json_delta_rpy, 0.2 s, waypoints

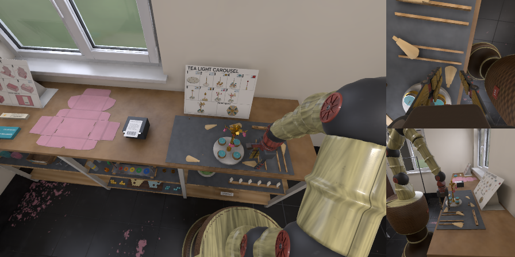R 416 -123 47, 1 2 -100, -100 -8 -1, 49. Base. Camera 47 192 865, 57 1 -82, 2 -100 0

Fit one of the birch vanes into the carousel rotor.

{"arm": {"position": {"x": -0.2, "y": -1.4, "z": 0.7}, "rotation": {"roll": -1.0, "pitch": 0.3, "yaw": 0.0}}, "base": {"forward": -0.1, "left": 0.3, "turn_left": 0.0}}
